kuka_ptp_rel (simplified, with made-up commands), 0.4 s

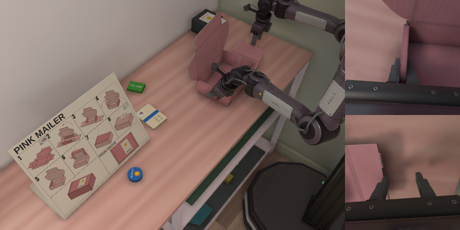R joints 10 3 10 78 -11 -85 1, 509 -297 49, 5 -1 -100, 0 -100 1, 53. L joints 0 12 -30 85 9 -48 26, 524 113 32, 56 -4 -82, 0 -100 5, 9. Torso joints 932. Base. Camera 108 1020 1076, 36 -53 -77, -83 -56 0

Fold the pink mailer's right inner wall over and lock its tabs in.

R: PTP_REL {A1 -6.36, A2 -2.55, A3 -3.01, A4 15.35, A5 0.92, A6 -0.91, A7 2.48}
R: GRIP(53.9)
L: PTP_REL {A1 1.55, A2 0.36, A3 -3.53, A4 -1.09, A5 4.59, A6 -1.27, A7 -1.66}
L: GRIP(6.4)
